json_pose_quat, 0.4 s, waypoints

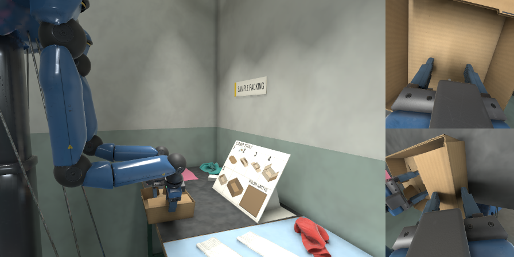R 412 -71 69, 5 51 -86, -8 -85 -52, 49. L 423 75 18, -2 -26 -97, -100 8 0, 69. Base. Camera 155 -943 462, 38 92 -10, 93 -38 -1
{"right": {"position": [0.412, -0.071, 0.069], "rotation": [0.267, -0.962, 0.044, -0.016], "gripper": 0.049}, "left": {"position": [0.423, 0.075, 0.018], "rotation": [0.095, 0.671, -0.730, 0.088], "gripper": 0.069}, "base": [0.000, 0.000, 0.000]}

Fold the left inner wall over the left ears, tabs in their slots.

{"right": {"position": [0.412, -0.071, 0.059], "rotation": [0.118, -0.992, 0.046, -0.007], "gripper": 0.037}, "left": {"position": [0.422, 0.076, 0.007], "rotation": [0.099, 0.667, -0.733, 0.086], "gripper": 0.070}, "base": [-0.001, 0.000, 0.000]}
